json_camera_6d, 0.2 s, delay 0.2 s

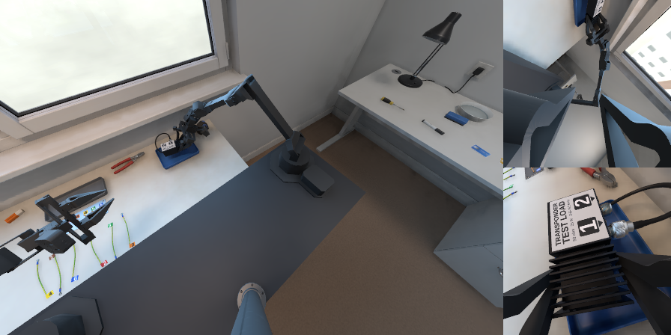R -379 -118 888, -56 69 46, -46 -72 51, 60. L -422 86 485, 53 -55 65, -28 -83 -48, 32. Camera 752, 0 -53 -85
{"right": {"position": [-0.379, -0.118, 0.888], "rotation": [-0.689, -0.073, -0.721, -0.461, -0.723, 0.515], "gripper": 0.060}, "left": {"position": [-0.422, 0.086, 0.485], "rotation": [-0.800, -0.069, 0.596, -0.284, -0.832, -0.477], "gripper": 0.032}}

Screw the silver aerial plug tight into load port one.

{"right": {"position": [-0.368, -0.110, 0.901], "rotation": [-0.694, -0.053, -0.718, -0.472, -0.720, 0.508], "gripper": 0.050}, "left": {"position": [-0.422, 0.086, 0.485], "rotation": [-0.800, -0.068, 0.596, -0.284, -0.833, -0.475], "gripper": 0.032}}
